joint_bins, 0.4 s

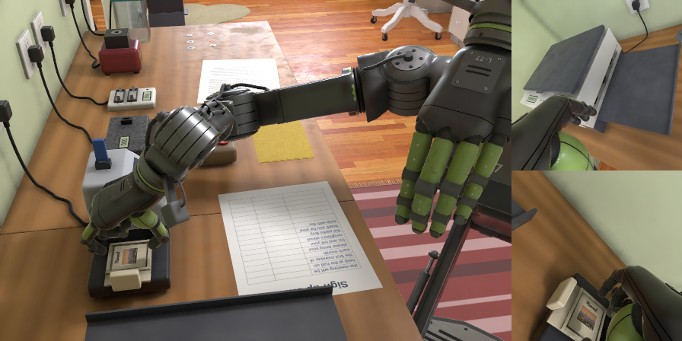R joints 68 55 -48 95 37 -109 59, 534 -447 58, -13 -13 -98, 70 -71 0, 39, tips 16 10 115, 15 86 119, 6 44 73, -10 39 64, -22 40 58. L joints 128 10 -81 94 91 -98 84, 422 -64 276, 1 1 -100, -100 0 -1, 96, tips 15 12 123, 21 -106 124, 4 -106 125, -13 -107 122, -28 -104 102. Torso joints 310. Camera 852 42 577, -65 -50 -57, -60 80 -1

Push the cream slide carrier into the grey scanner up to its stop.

149 97 120 115 120 107 133 135 129 125 131 128 130 129 128 128 129 128 128 129 128 127 129 128 128 128 129 128 128 129 255 128 128 128 128 128 128 128 128 128 128 128 128 128 128 128 129
